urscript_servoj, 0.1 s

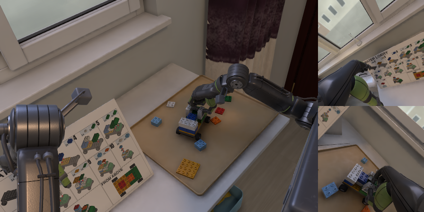R joints 9 38 1 121 35 -83 16, 456 -310 85, 7 1 -100, 100 7 7, 3, tips 18 34 106, 18 58 108, 6 45 63, -10 43 56, -22 42 51. L joints 95 48 -59 97 70 -98 42, 532 248 366, 0 0 -100, -100 0 0, 96, tips 15 12 123, 21 -106 124, 4 -106 125, -13 -107 122, -28 -104 102. Torso joints 372. Base. Camera 116 385 835, 45 -59 -67, -84 -53 -9
servoj([0.1489, 0.6716, 0.0100, 2.1186, 0.6109, -1.4447, 0.2754]) # right
rq_move(247) # right
set_thumb([0.018, 0.034, 0.106]) # right
set_index([0.018, 0.058, 0.108]) # right
set_middle([0.006, 0.045, 0.063]) # right
set_ring([-0.010, 0.043, 0.056]) # right
set_little([-0.022, 0.042, 0.051]) # right
servoj([1.6535, 0.8417, -1.0372, 1.6968, 1.2195, -1.7031, 0.7334]) # left
rq_move(0) # left
set_thumb([0.015, 0.012, 0.123]) # left
set_index([0.021, -0.106, 0.124]) # left
set_middle([0.004, -0.106, 0.125]) # left
set_ring([-0.013, -0.107, 0.122]) # left
set_little([-0.028, -0.104, 0.102]) # left
set_torso([0.372])
set_base([0.000, 0.000, 0.0000])

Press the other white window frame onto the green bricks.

servoj([0.1503, 0.6704, 0.0118, 2.1060, 0.6197, -1.4395, 0.2704]) # right
rq_move(255) # right
set_thumb([0.019, 0.043, 0.101]) # right
set_index([0.020, 0.047, 0.102]) # right
set_middle([0.006, 0.044, 0.063]) # right
set_little([-0.021, 0.041, 0.051]) # right
set_base([0.000, 0.000, 0.0004])
